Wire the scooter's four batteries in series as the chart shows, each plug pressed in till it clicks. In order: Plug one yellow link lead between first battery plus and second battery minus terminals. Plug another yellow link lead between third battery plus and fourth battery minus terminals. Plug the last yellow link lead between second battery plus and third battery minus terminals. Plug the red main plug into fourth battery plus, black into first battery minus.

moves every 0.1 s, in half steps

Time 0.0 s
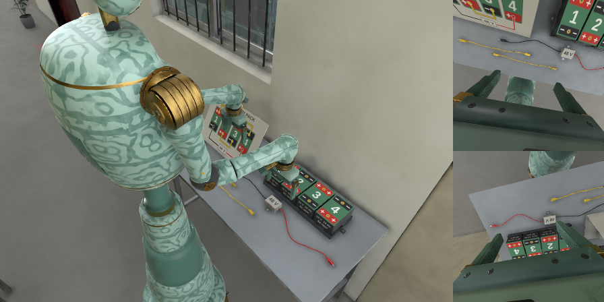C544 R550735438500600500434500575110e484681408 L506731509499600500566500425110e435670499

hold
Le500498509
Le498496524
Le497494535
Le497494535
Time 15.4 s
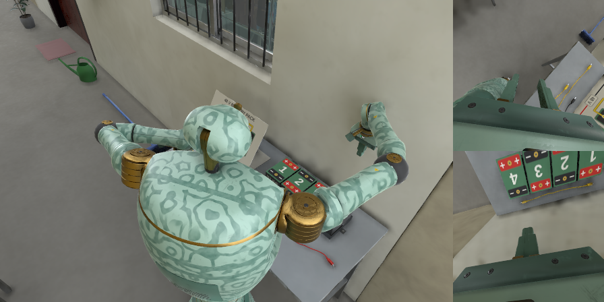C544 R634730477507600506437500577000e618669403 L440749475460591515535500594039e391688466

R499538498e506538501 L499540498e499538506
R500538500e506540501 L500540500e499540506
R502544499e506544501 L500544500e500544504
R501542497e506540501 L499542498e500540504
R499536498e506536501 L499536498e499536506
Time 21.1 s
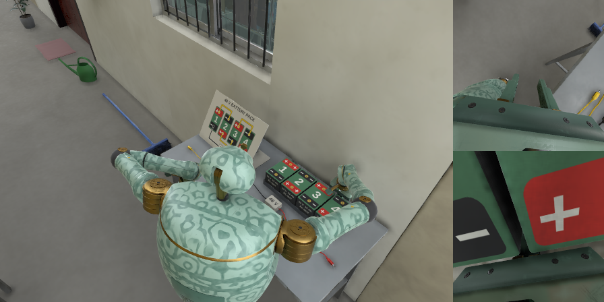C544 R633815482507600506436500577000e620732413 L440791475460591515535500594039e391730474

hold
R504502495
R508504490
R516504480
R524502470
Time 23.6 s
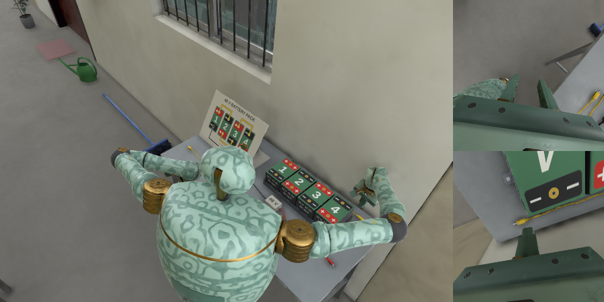C544 R648792459498600508448492585000e631720386 L440791475460591515535500594039e391730474

R502460470509544530500
R502466470508546531500
R503472467508546531500
R503474467509544530500
R503478465509544530500
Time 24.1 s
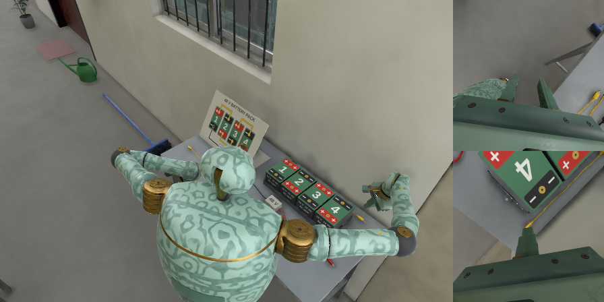C544 R648783451478595521490476597000e633719373 L440791475460591515535500594039e391730474

R503482465509544530500
R504486466509544530500
R506490465509544530510
R507492467509544530506
R506496468509544530500
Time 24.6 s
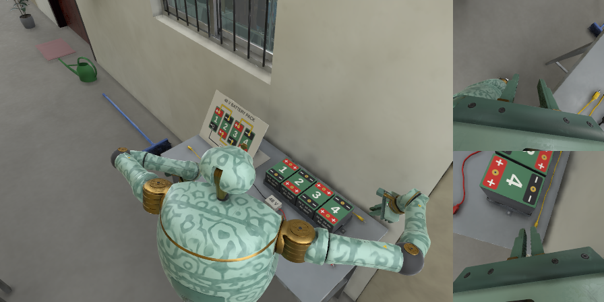C544 R650780442466585540535472589010e631719359 L440791475460591515535500594039e391730474

R504502469509544530500
R507504470509544530500
R506508472509544530500
R507512474509544530515
R508514478509544530500
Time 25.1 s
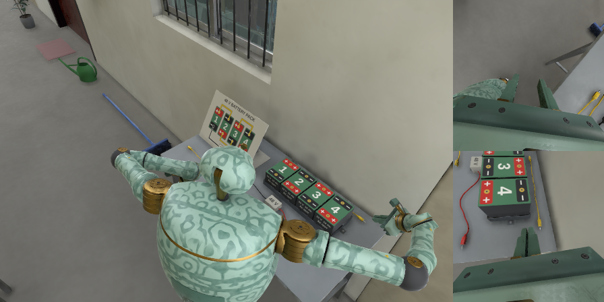C544 R652782435466572561574480565014e628717348 L440791475460591515535500594039e391730474

R507518481509544530509
R506522484509544530500
R507528486510542527507
R512544492509534521500
R513558499504522514500
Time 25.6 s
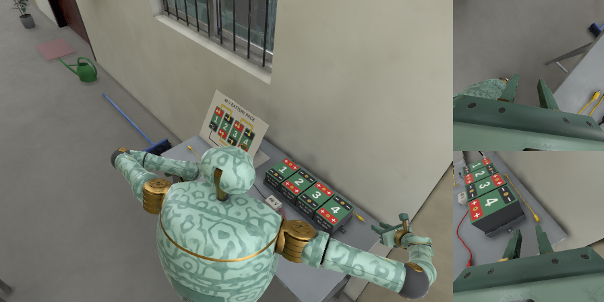C544 R654789431476559577595497532030e627716344 L440791475460591515535500594039e391730474

R510552505
R505536508501504502500
R502516506
hold
R500500500
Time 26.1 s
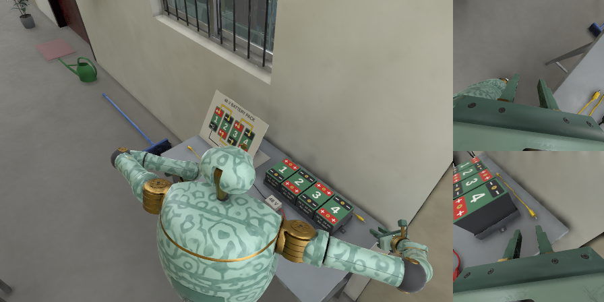C544 R656797432478557579596500527030e629720349 L440791475460591515535500594039e391730474

hold
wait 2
R500502507499498498500
R503506519497496499500
R504514540492492498500
R504520554488488496496
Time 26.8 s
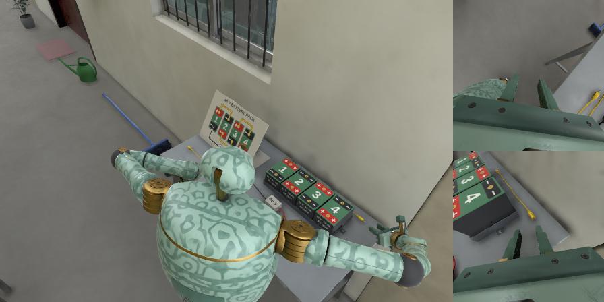C544 R656800438475561575595500531029e630722353 L440791475460591515535500594039e391730474

R501528561490490495500
R498530556493494497500e509518566
R495526541496496498500
R496514527
R497510509
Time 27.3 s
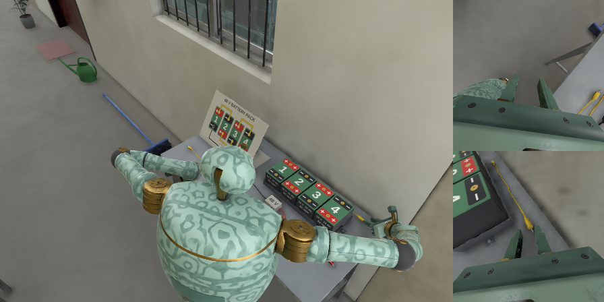C544 R655806449472565571593500536026e632726367 L440791475460591515535500594039e391730474

hold
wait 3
R499500503
R497504507
R494510513
R492516517500502500500
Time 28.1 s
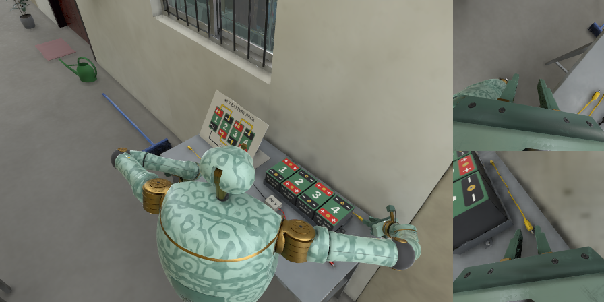C544 R655807451473565571593500536026e632727369 L440791475460591515535500594039e391730474

R491520523
R491522523
R492520524
R491518520
R494512516
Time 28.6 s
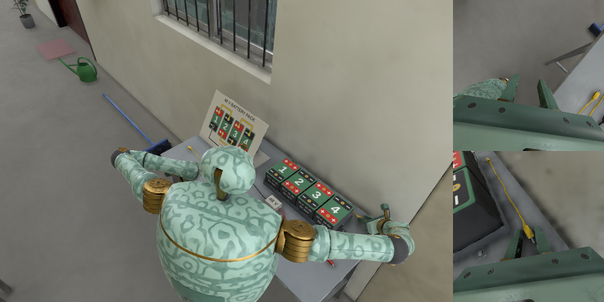C544 R653813457473565572594500535026e631731375 L440791475460591515535500594039e391730474

R497506509
R498502504
hold
hold
R499500498500500500474
hold
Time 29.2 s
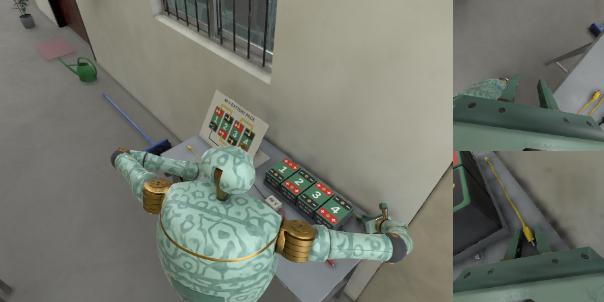C544 R652814458473565572594500535015e631732376 L440791475460591515535500594039e391730474

hold
hold
hold
hold
R502488492
R503474482
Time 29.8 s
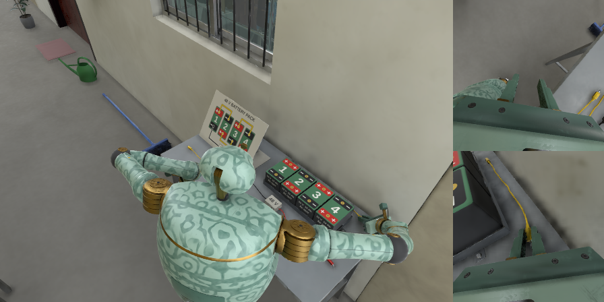C544 R652812457473565572594500535013e631731375 L440791475460591515535500594039e391730474

R503444472
R502418466
R498400468
R496390472
R495386477
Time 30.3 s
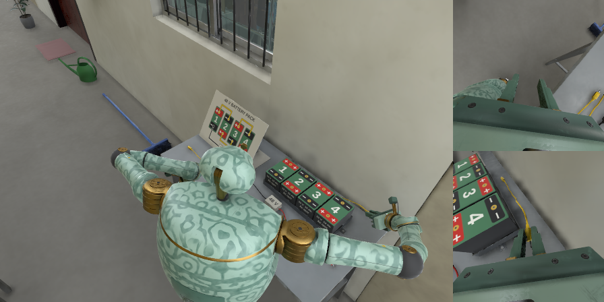C544 R653789449474565572594499535013e631721359 L440791475460591515535500594039e391730474

R491384479
R488384481
R488384484
R486384485
R482382487
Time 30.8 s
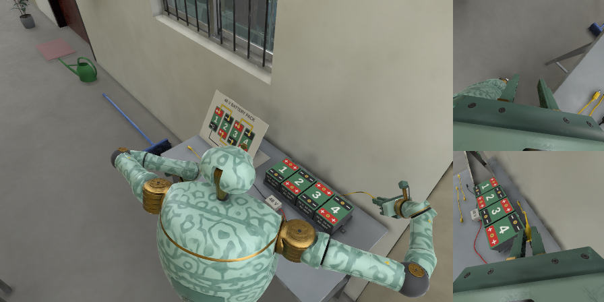C544 R650760445474565572594499535013e627716344 L440791475460591515535500594039e391730474

R478386488e492498477
R476386489e495500484
R472386490e496500491
R466388491501498502500e499496498
R459390491e502496503
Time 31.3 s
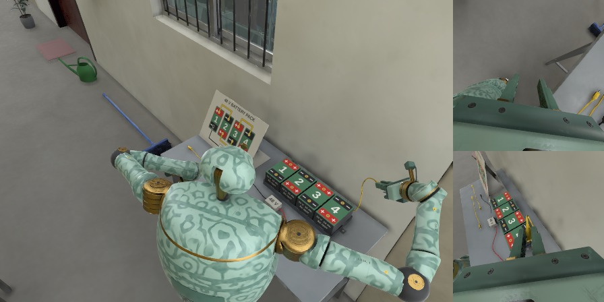C544 R643733442474565572594499535013e625716340 L440791475460591515535500594039e391730474

R452390493
R445396495
R437398495500496500500
R429406496501488502500
R420412497501482502500
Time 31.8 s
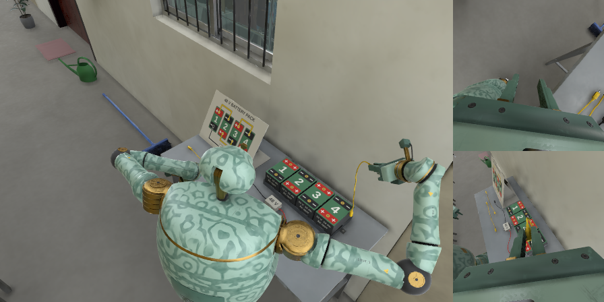C544 R629707441471564571593500538013e627713345 L440791475460591515535500594039e391730474

R410422496500476500500
R404430498500474500500
R395442499500472500500
R388452500499472503500
R384464501499474503500
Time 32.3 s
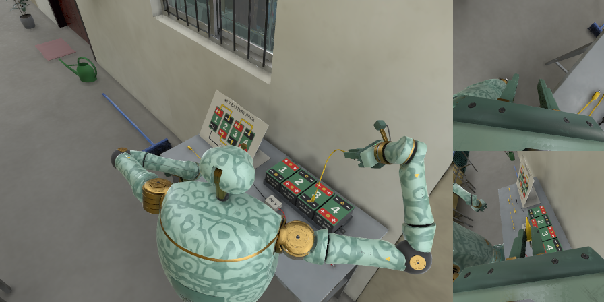C544 R600689440455565561581500559013e630707356 L440791475460591515535500594039e391730474

R384474501501474502500
R381482500501474502500
R380490501501476502500e501476542
R379500504501476502500
R381508503501476502500
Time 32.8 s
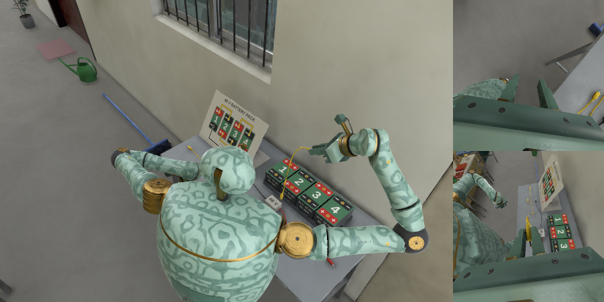C544 R569687441443565550566500575013e631701368 L440791475460591515535500594039e391730474

R382514502501474502500
R385520502501474502500
R383530504501474502500
R388536503499474503500e485484574
R400544503499472503500e484488567
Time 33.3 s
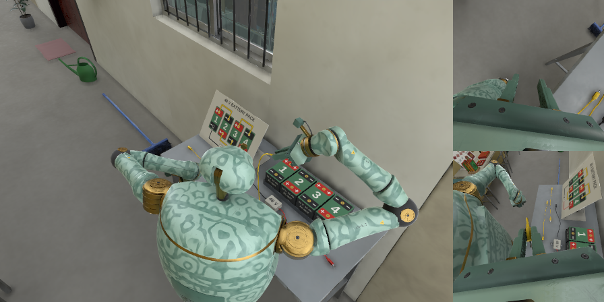C544 R542693441434565538550500587013e629696386 L440791475460591515535500594039e391730474

R416548502501472502500e484500565
R443544501501478502500
R472534501499488503500
R490520499
R497506499
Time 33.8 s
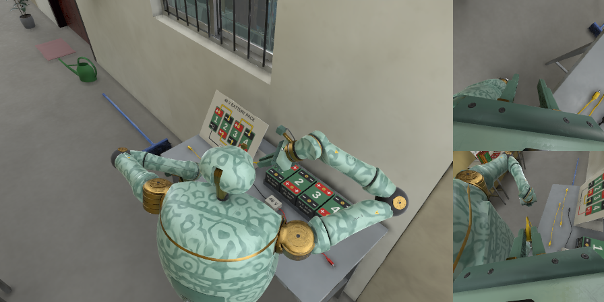C544 R529703441428564527535501593013e627698396 L440791475460591515535500594039e391730474

hold
hold
hold
hold
B501504497
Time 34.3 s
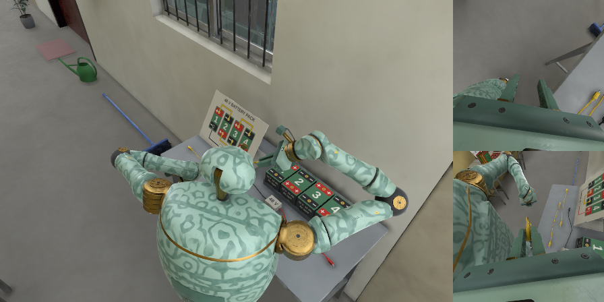C544 R529703442428564527536501593013e627698396 L440791475460591515535500594039e391730474

B503512489
B505522480
B508532471
B511542463
B513550456
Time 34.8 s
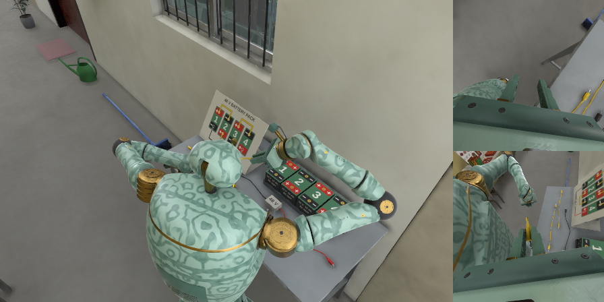C544 R522703447431564534545501590013e617698393 L437791489462591519544500590039e388730490

B515556450
B516561445
B517565442
B518566442
B518566441
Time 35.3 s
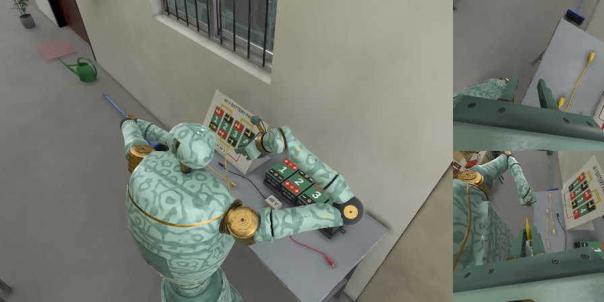C544 R509703461439564547562501579013e592698389 L434791519466591526561500579039e387730529

B517563444
B516559447
B515554452
B512547459
B509538467
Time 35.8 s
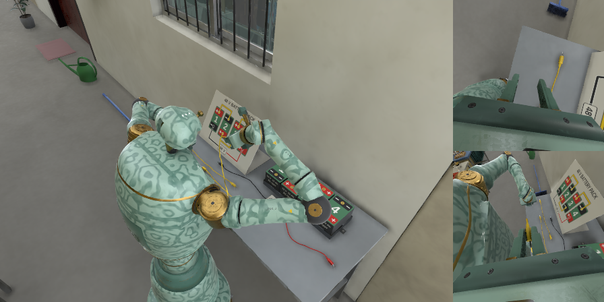C544 R500703475448564557574501567013e568698389 L436791545471591531574500567039e392730564

B507528475
B505519483
hold
hold
hold
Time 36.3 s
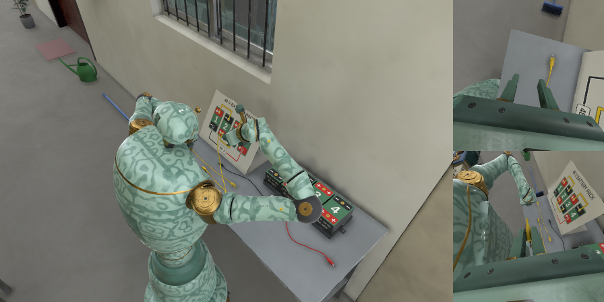C544 R499703478451564559577501564013e562698390 L438791551473591532577500564039e395730574

hold
hold
hold
hold
hold
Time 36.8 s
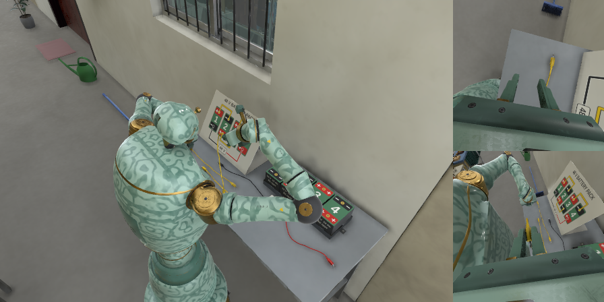C544 R499703477451564559577501564013e562698390 L438791550473591532577500564039e395730574

hold
hold
hold
hold
hold
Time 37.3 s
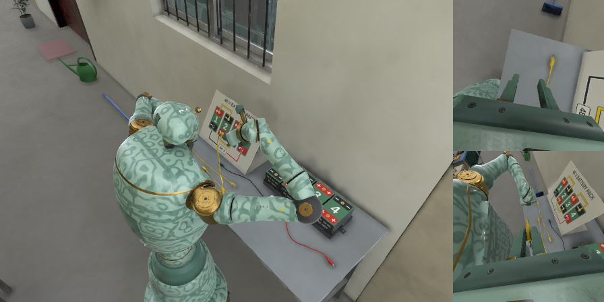C544 R499703477451564559577501564013e562698390 L438791550473591532577500564039e395730574

hold
hold
hold
hold
hold
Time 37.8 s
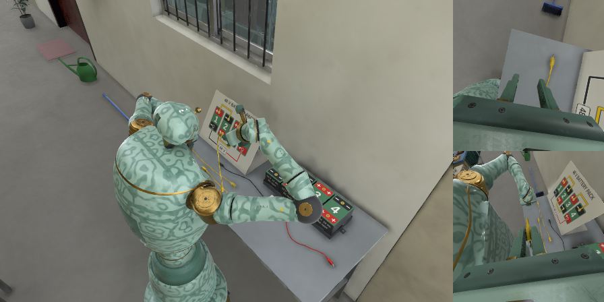C544 R499703477451564559577501564013e562698390 L438791550473591532577500564039e395730574

hold
hold
hold
hold
hold
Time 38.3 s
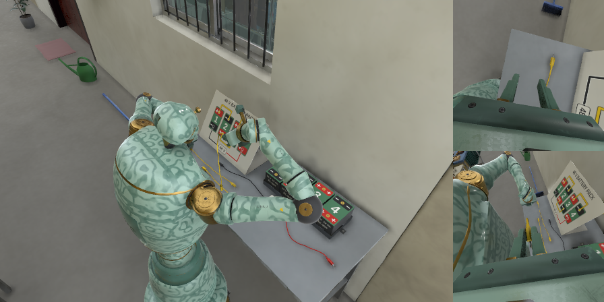C544 R499703477451564559577501564013e562698390 L438791550473591532577500564039e395730574

hold
hold
hold
hold
hold
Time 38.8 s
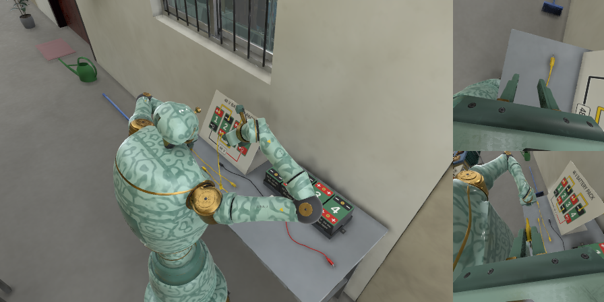C544 R499703477451564559577501564013e562698390 L438791550473591532577500564039e395730574

hold
hold
hold
hold
hold
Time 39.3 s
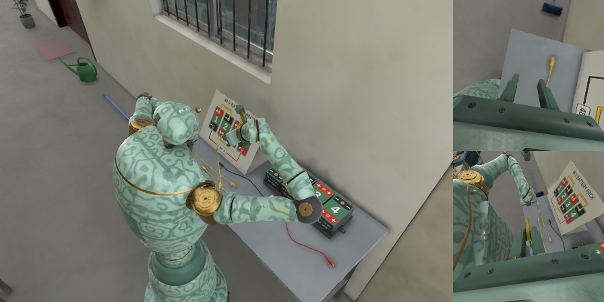C544 R499703477451564559577501564013e562698390 L438791550473591532577500564039e395730574

hold
hold
hold
hold
hold
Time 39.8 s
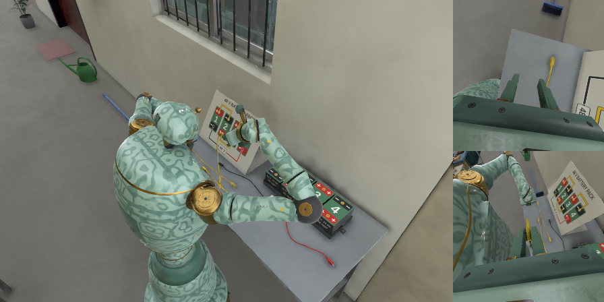C544 R499703477451564559577501564013e562698390 L438791550473591532577500564039e395730574

hold
hold
hold
hold
hold
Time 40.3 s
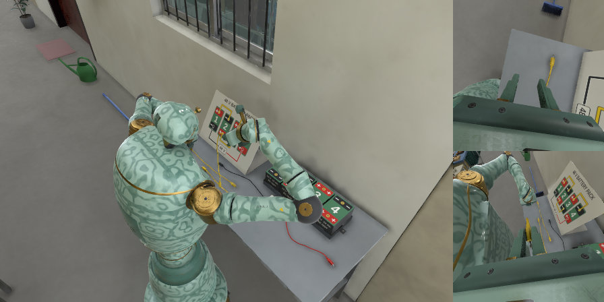C544 R499703477451564559577501564013e562698390 L438791550473591532577500564039e395730574

hold
hold
hold
R504512500
R509528500
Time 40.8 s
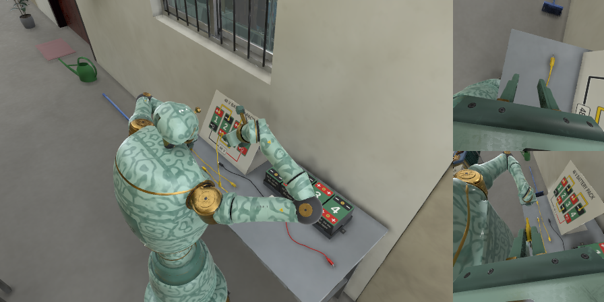C544 R500705478451564559577501564013e562698390 L438791550473591532577500564039e395730574

R519554499
R529576497
R535594494
R536602487
R535604480
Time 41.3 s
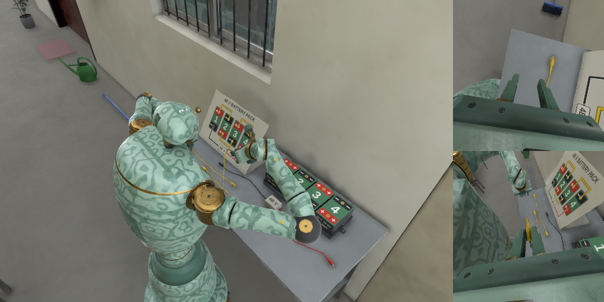C544 R508727476450564559577501564013e561710381 L438791550473591532577500564039e395730574

R534602475
R534602470
R536602467
R536600462
R533598459
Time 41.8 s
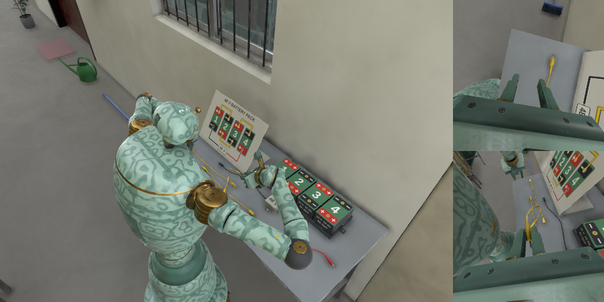C544 R516751469450564559577501564013e554720365 L438791550473591532577500564039e395730574

R532596456
R531594453
R534594448
R532592447
R533592445
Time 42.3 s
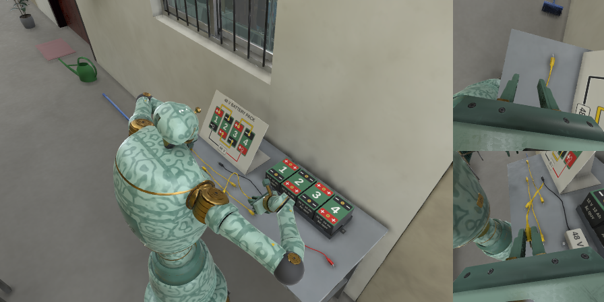C544 R525779455450564559577501564013e546722354 L438791550473591532577500564039e395730574

R534590441
R534586439
R533584438
R535584435499498497500
R536582431
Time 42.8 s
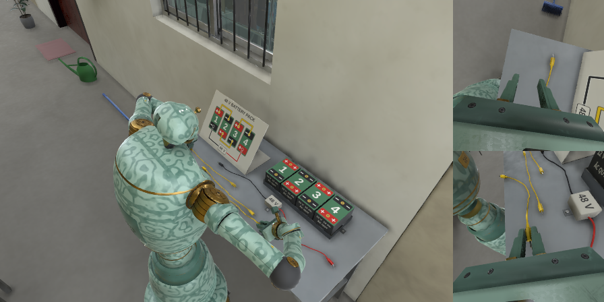C544 R533799440450564559577501564013e543723351 L438791550473591532577500564039e395730574

R537570434
R535560437
R528540451
R520524467
R510510485
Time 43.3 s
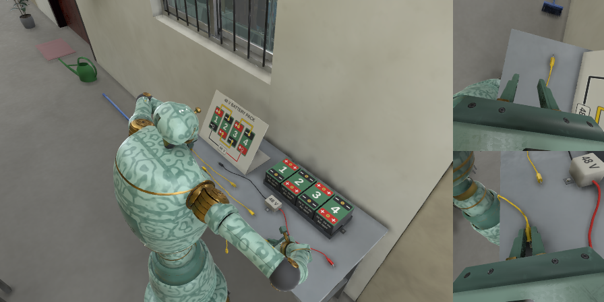C544 R542813426451564559576500564013e543725351 L438791550473591532577500564039e395730574

hold
hold
hold
hold
hold
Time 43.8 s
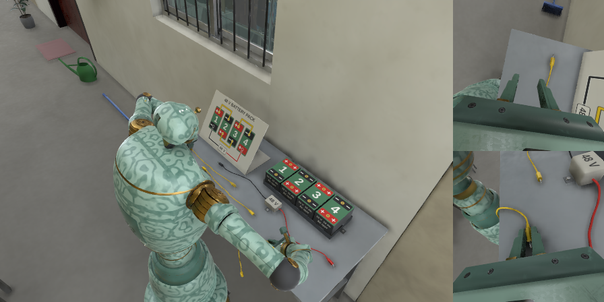C544 R542813426451564558576500564013e543725352 L438791550473591532577500564039e395730574

hold
hold
hold
hold
hold
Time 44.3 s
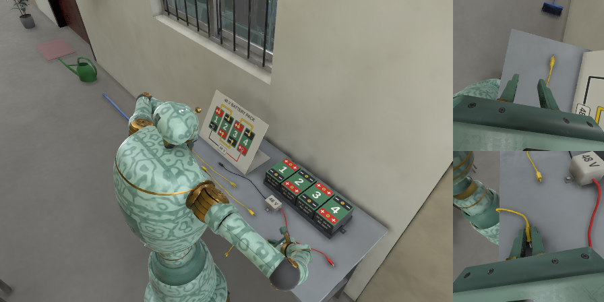C544 R542813426451564558576500564013e543725352 L438791550473591532577500564039e395730574

hold
hold
hold
hold
hold
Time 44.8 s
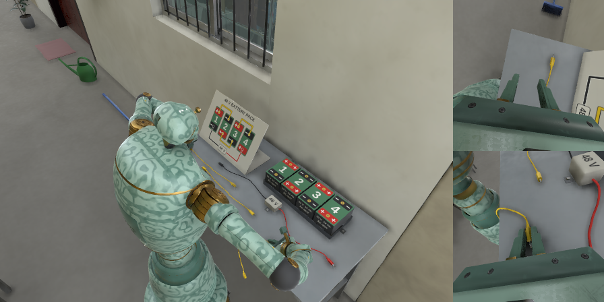C544 R542813426451564558576500564013e543725352 L438791550473591532577500564039e395730574

hold
hold
hold
hold
hold
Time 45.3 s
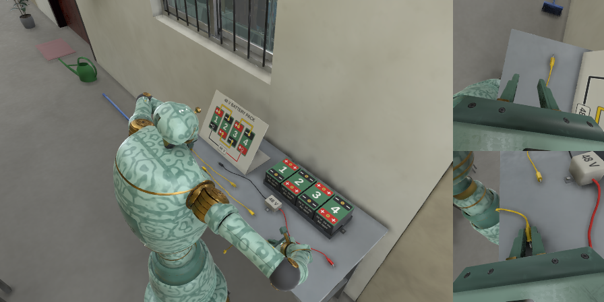C544 R542813426451564558576500564013e543725352 L438791550473591532577500564039e395730574

hold
hold
hold
hold
hold
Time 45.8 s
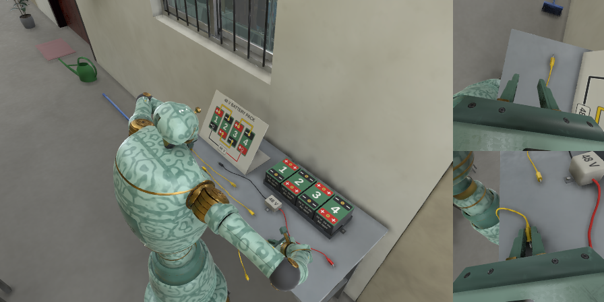C544 R542813426451564558576500564013e543725352 L438791550473591532577500564039e395730574

hold
hold
hold
hold
hold
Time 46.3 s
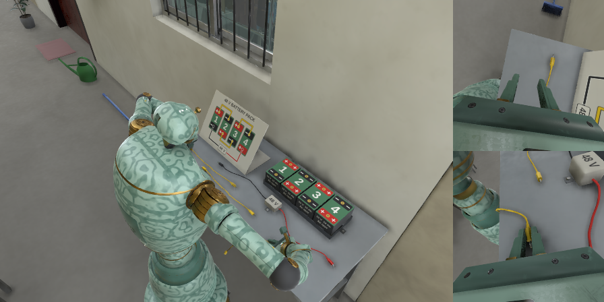C544 R542813426451564558576500564013e543725352 L438791550473591532577500564039e395730574

hold
hold
hold
hold
hold
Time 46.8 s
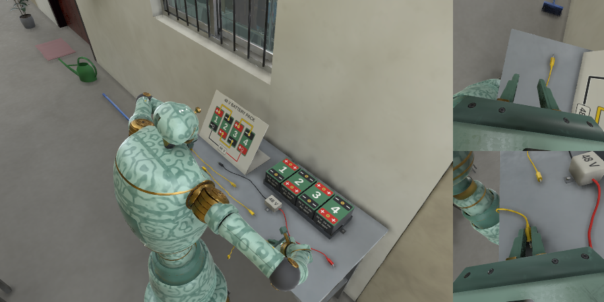C544 R542813426451564558576500564013e543725352 L438791550473591532577500564039e395730574

hold
hold
hold
hold
hold
